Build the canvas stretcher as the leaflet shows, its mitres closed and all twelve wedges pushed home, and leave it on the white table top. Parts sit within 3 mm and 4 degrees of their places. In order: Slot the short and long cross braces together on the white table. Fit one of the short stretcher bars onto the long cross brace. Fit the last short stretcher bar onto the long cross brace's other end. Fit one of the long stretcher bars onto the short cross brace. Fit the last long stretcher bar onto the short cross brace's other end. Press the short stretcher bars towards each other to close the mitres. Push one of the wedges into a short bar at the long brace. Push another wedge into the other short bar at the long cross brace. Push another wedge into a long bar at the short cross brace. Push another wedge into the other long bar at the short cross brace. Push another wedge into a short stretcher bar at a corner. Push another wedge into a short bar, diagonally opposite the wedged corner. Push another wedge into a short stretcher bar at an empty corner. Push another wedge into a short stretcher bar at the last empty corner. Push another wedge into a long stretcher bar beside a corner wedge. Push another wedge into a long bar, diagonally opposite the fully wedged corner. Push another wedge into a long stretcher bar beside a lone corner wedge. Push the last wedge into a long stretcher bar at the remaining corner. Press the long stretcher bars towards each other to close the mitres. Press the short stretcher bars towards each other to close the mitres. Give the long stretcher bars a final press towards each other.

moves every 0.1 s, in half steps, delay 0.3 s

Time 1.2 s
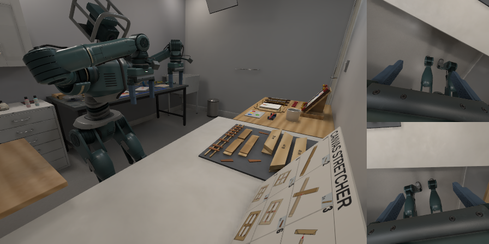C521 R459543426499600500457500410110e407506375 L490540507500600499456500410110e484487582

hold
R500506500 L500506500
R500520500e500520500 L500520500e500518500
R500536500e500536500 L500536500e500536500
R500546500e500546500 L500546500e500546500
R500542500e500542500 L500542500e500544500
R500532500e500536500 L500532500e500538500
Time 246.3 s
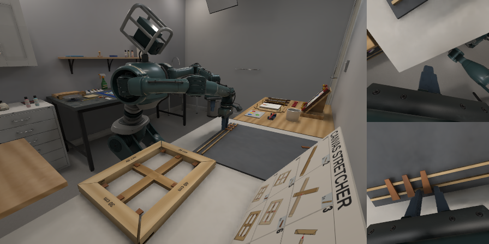C521 R563602490500600499441499419028e514529437 L551588539501600499403500477000e526523610

hold
hold
hold
hold
R500492500 L502498510500498500528
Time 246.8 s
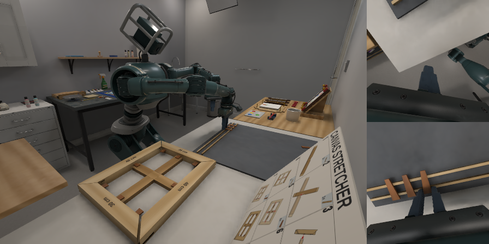C521 R563602490500600499441499419017e514529437 L551588539501600499403500477000e526523610

R499478498 L502498516500496500500
R495456491 L510498503500488500500
R485444478 L517502478500478500500
R473446452 L528506440500466500500
R459458432e472462421 L536510409500458500500
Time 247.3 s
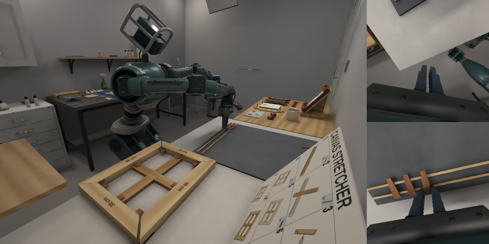C521 R563598489500600499441499419017e514527435 L552588541501600499404500473017e525523611

R448472415e463468409 L540510391500454500500
R441486407e451476401 L541510388499454498500
R439496401 L540512391499456498500
R439500401 L539514395499458498500
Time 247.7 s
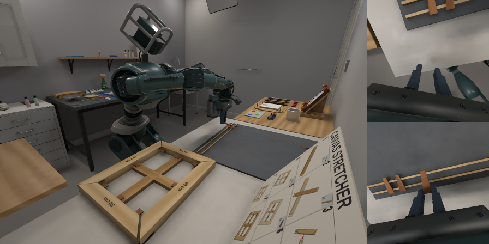C521 R553589474500600499441499419017e508519420 L560590521500600499417500444028e535523595

R439502401498500501500 L533520412499464498500e521508410
R439500401 L524526435499472498500
R439500401 L514528465499484498500
R439502403e413500428 L508524486500492500500
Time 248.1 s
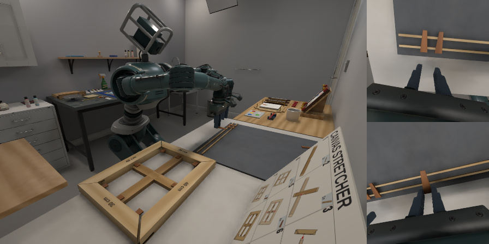C521 R541588454500600499441499419017e496518400 L567593501501600499436500423028e543524574

R443504406e413498439 L503514497
R446504414
R458504435
R473504457
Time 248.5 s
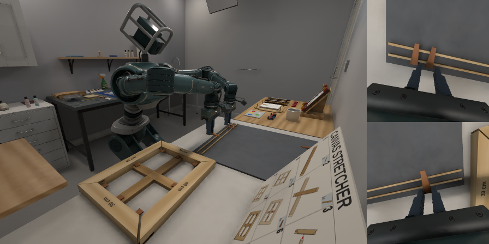C521 R530589436500600499441499419017e478518385 L569597498501600499441500419028e544527568

R488502479
hold
R499500498
hold
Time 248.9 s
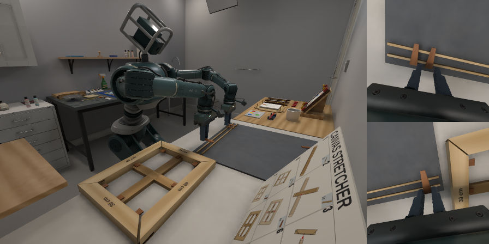C521 R523589426499600499441499419017e468520379 L569597498501600499440500420028e544527568

hold
hold
hold
L499500498
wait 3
Re499492498 L500506500
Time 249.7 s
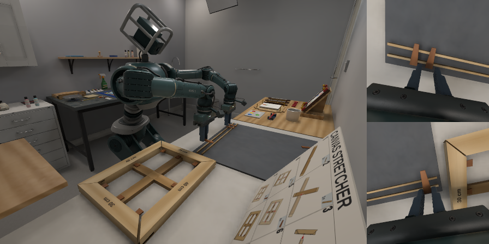C521 R523589426499600499441499419017e467520379 L569597498501600499440500420028e544527568

L498514501
L498520501
L498522501
L500514500
L500508500
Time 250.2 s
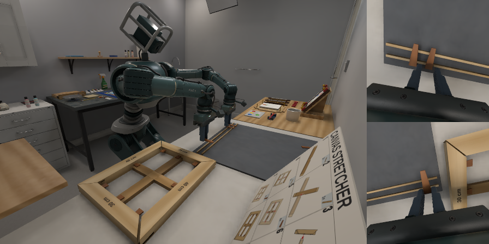C521 R523589426499600499441499419017e468519379 L568600498501600499440500420028e544527568

L500504500
hold
L500504500500500500472
hold
hold
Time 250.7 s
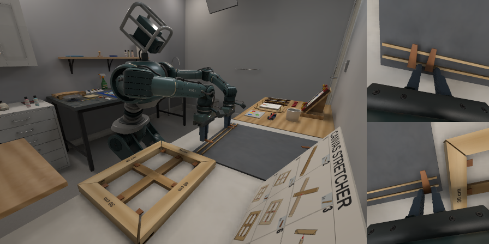C521 R523589426499600499441499419017e468519379 L568601498501600499440500420028e544528567

hold
hold
hold
R506500515499494498500 L501496502
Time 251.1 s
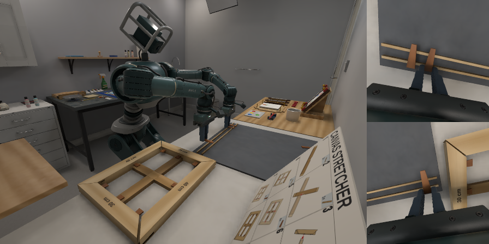C521 R523589426499600499441499419017e468519379 L568601498501600499440500420018e544528567

R512498532499488498500 L501484502
R522496558501480497500 L501468502501502502500
R528494579501472497500 L503458503499506503500
R534494594500468496500 L509462507498514507500
R536492600500466496500e577486556 L516474513495524510500
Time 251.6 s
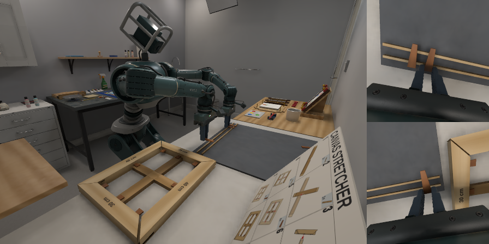C521 R525589430500600499446499416017e473518381 L568599498501600499440500420018e544527568

R535494598500466496500e572486558 L522486519495534515500
R532494589500468496500 L523496521493538515500
R524496568501476497500 L519500516494530513500
R515496546501484497500 L513500512495520508500
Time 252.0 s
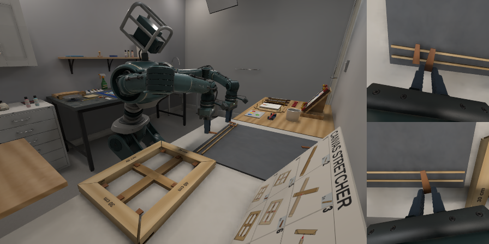C521 R533588452503600499469500405017e488516393 L571592501494600497428494431018e543526570

R509498522501492497500 L506500504497512503500
L503500501
R500500500
hold
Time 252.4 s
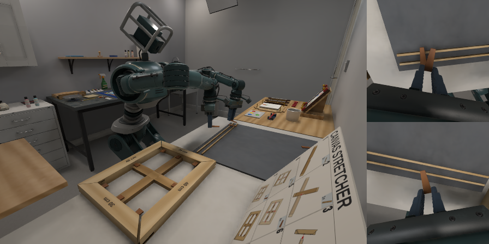C521 R536587463505600500482501402017e495516400 L574592503486599495418486444018e543528570

B500500499
B501499494
B501498486
B502497475
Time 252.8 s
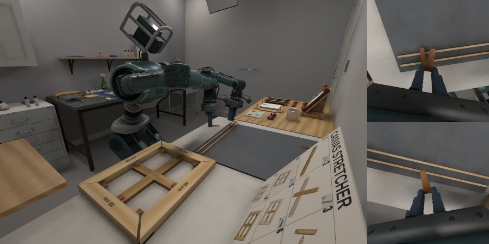C521 R536587463505600500482501402017e495516400 L575592503487599495418486444018e544528570

B503496463
B504495453
B505494444
B505493437
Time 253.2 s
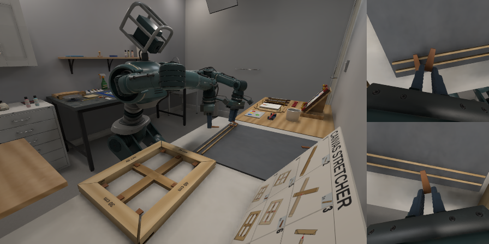C521 R533587455505600500476501403017e488516395 L574592493486599496415486450018e548528561

B506492430
B506492424
B506491420
B506491418
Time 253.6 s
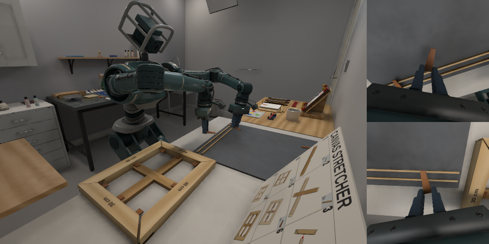C521 R522587433505600499456501410017e469516385 L570592462486599499406486468018e557528538

B507490417
B507491417
B506491420
B506492423
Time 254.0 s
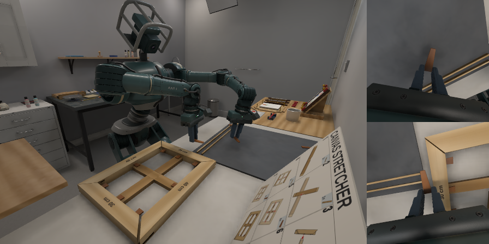C521 R506587414505600498439501421017e441516377 L559592432486599502402486488018e562528505

B506492427
R500500500501500502500 B505493433
B505493441
B504494450
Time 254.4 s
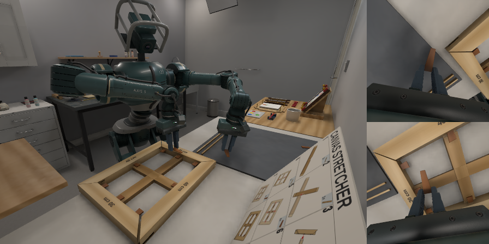C521 R485587397504600497422501437017e413516376 L540592403487599505402486511018e560528474

B504495460
B502497470
B502498481
B501499491
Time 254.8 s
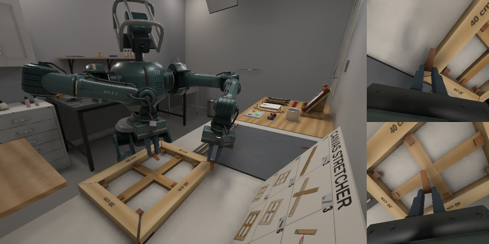C521 R468587389503600497414501449017e394516379 L524592386488599507404486526018e554528453

hold
hold
hold
hold
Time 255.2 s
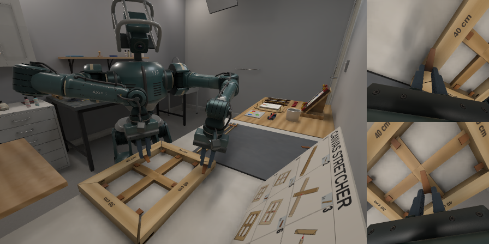C521 R464587387503600497412501452017e390516380 L520592383488599507405486529018e552528449

R515502505500494500500 L508500499501508504500
R535506512499488498500 L516500498502520510500
R562508523497480499500 L529504497504532516500
R584508530495472498500 L536508495503540520500
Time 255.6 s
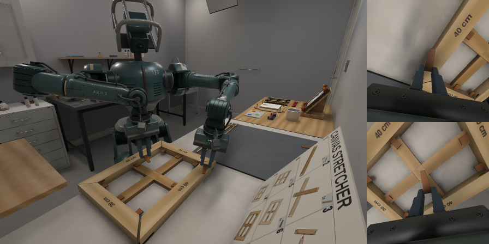C521 R465587388503600497413501451017e391516380 L520592383487599508406486531018e552528449

R597508536495466498500 L533522496503536518500
R602510536497464497500e599510518 L523534498501526513500
R599520535497466497500e592512523 L510540498500514506500
R589530532495468498500 L504536499
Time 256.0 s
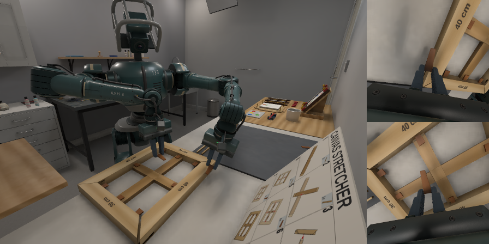C521 R481589393505600495423500436017e407518381 L527594382478596514419474552018e551533448

R567540524497476497500 L500524500
R542546514497486499500 L500510500
R517540506499494498500
R505528502
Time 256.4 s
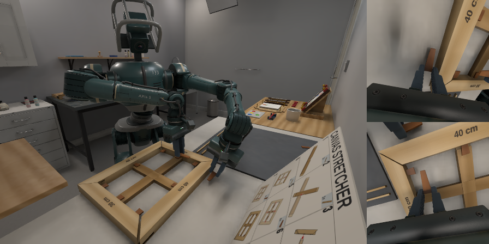C521 R500594400507600494440499420017e424522386 L528601382476596516423471557018e550537447

R500514500
hold
hold
hold
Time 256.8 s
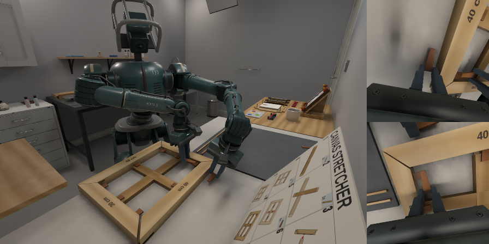C521 R502601401508599494442500419017e427526387 L528601382476596516423471557018e550537447

hold
hold
L501500502
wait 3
R504502499502500506500 L500504500
R508502499505500509500 L498506501
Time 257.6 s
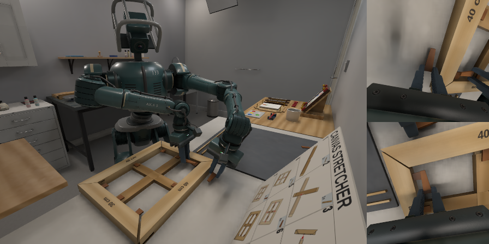C521 R502601401508599494442500419017e427526386 L528601382476596516423471557018e550537447

R513504499507498512500 L497508503
R511504500506498510500 L495508504
R509502501505500507500 L497506503
R506502498503500503500
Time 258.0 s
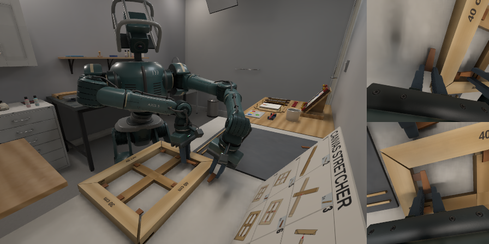C521 R503601400504600496442499419017e430528388 L528602382476596516423471557018e550537447

R505500496
R503500497
R504500499
R504502499 L498500501
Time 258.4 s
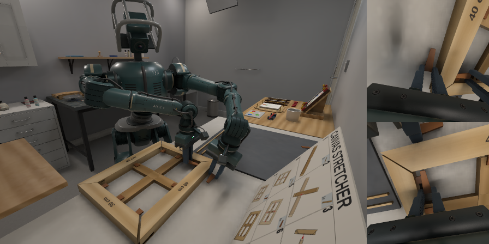C521 R504601400500600499443499418017e433529390 L528603382476596516423471557018e550538447

R502504499
R501502497
R503502497 L498500501
R505500496 L496500501501500502500
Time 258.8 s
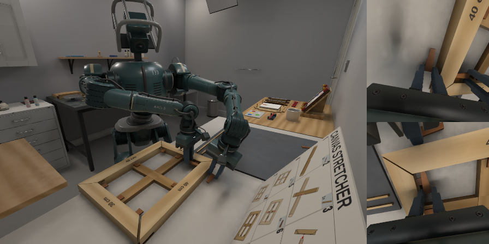C521 R505602400500600499443499418017e433529390 L527603383476596516423471557018e551538447

R505498496 L495500504
R505498496497500499500 L493500505
hold
L494500502503502501500
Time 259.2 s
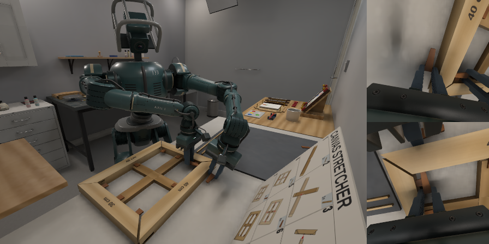C521 R506602399499600499443499418017e434529390 L527603383476596516423471557018e551538448

hold
hold
R503498497499500498510
R503498497499500498504
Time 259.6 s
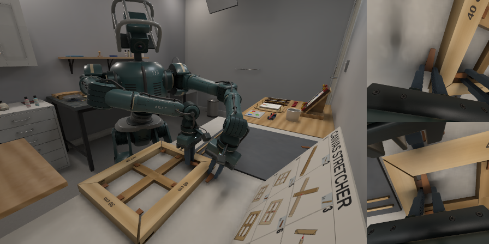C521 R506602399499600499443498418017e434529390 L527603383476596517423471557018e551538447

R500498500
R487500511501502502500 L502500499
R476502520e486490492 L504500499499500498500
R477502517503502501500
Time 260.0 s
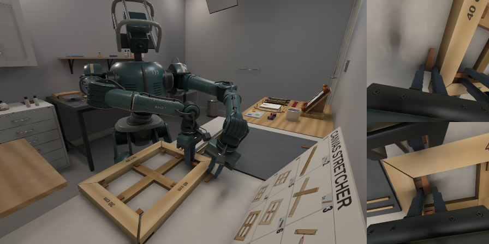C521 R506602399500600498443499418021e434529390 L526603383475595517423470557018e550538447

R486502509
hold
hold
R500502500500500500478
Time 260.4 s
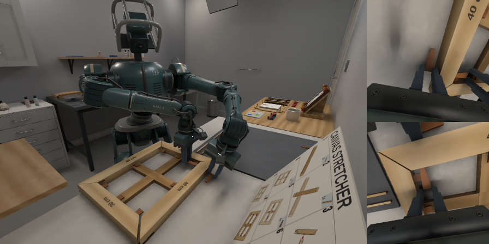C521 R502602402499600499441499419021e431528389 L527603383476596517423471557018e550538447

hold
hold
hold
hold
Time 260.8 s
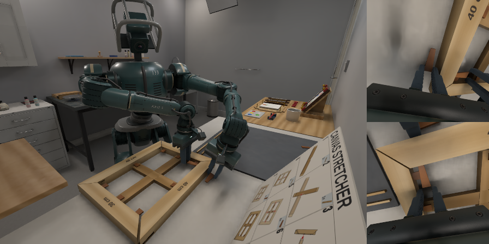C521 R502602402499600500441499419012e431528389 L527603383476596517423471557018e550538447

hold
hold
R505498496 L498500501
R508498493 L496500501
R512500491499500498500 L496500501501500502500
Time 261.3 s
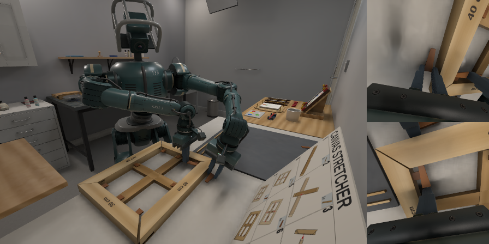C521 R502602402499600500441499419000e431528389 L527603383476596517423471557018e550538447

R514500491 L497500503
R517498487
R518498487497500499500 L493500503
R520498484
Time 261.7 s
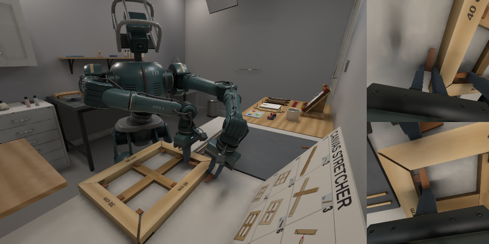C521 R504602401499600500442499419000e432529389 L527603383476596516423471557018e551538448

R520498484
R521498481
R520498484
R518498485 L488502507
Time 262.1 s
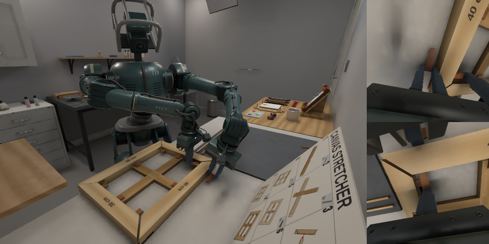C521 R507602399499600499442499419000e435529391 L527603383477596516423472557018e551538448

R512498487498500494500 L486502508504502505500
hold
R509496490
R509496490497502497500
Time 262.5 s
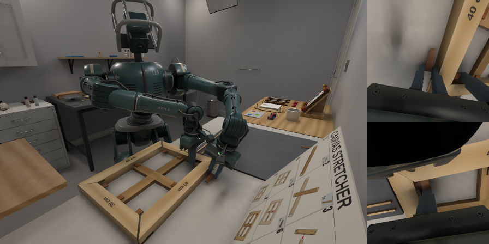C521 R509602398499600500442499418000e436530392 L527603383476596516423471557018e551538448

hold
hold
R506498493
R500498496497502497500 L490502506501502502500
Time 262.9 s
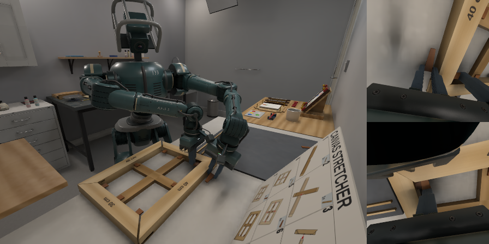C521 R509602398499600500442499419000e436530392 L527603383476596516423471557018e551538448

R496496500497502499500
R491492504 L495500504
R489478504499502498500 L500500500500502500500
R486462503499506498500 L503498497
R470452494499520496500e462458480 L509488495e499486498
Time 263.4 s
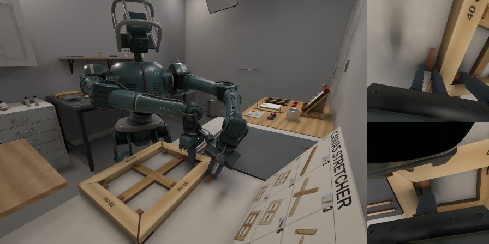C521 R508602398499600499441498419000e435530391 L526603384476596516423471557018e551538448

R450452487497534493500 L512474491
R428462478497548486500 L505458492500502500500
R413476475498558484500 L491448493498508501500
R408488473500562483500 L470448490492522501500
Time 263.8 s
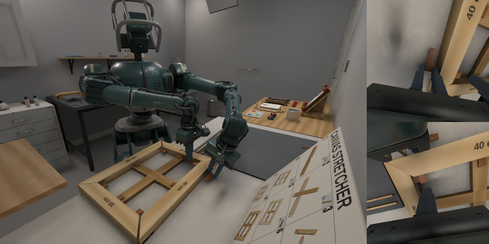C521 R503594398501600498434499425000e428522387 L527602383476596516424471558018e551536447

R415494475501560485500 L453458488488536502500
R435498480499546487500e423490489 L436472484486548503500
R456498487501530491500e449490496 L426484481484556504500
R479498495500514496500 L422492481482558503500
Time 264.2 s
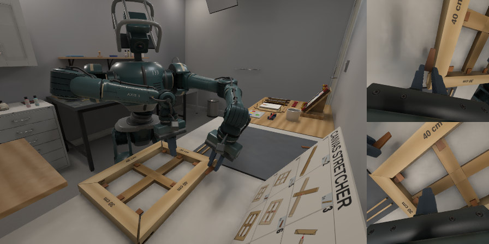C521 R486589393511599494410507457000e405519380 L524592381478596515431473567018e550532446

R493500498 L427494483484552502500
L444496487488540502500e475492480
L464498490492528501500
L483498494
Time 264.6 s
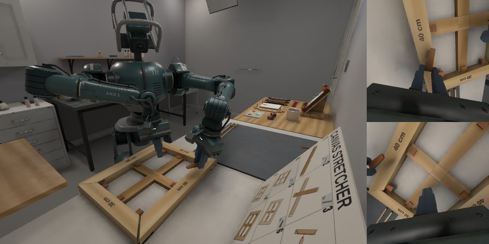C521 R478589390515598491404513475000e398517380 L509588377481597512462482591018e544531441

L493498498498504501500
hold
hold
hold
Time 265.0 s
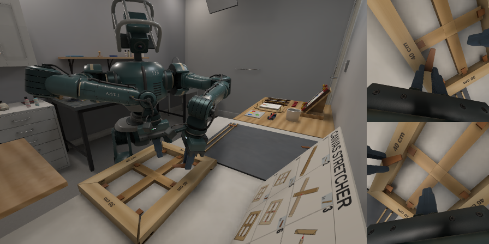C521 R478589390515598491404513475000e398517380 L502588376483598510478486597018e541530439

hold
B499498495
B498492481
B496484462
B494478449
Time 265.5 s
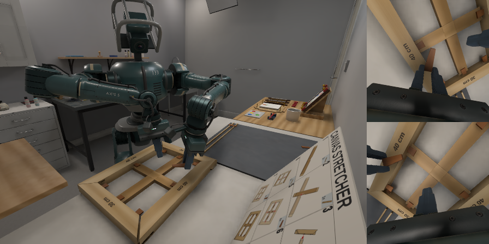C521 R477589390515598491404512475000e397517380 L502588375482598510479486597018e541530439

B493477447
B494481457
B497489475
L504502499500500500500
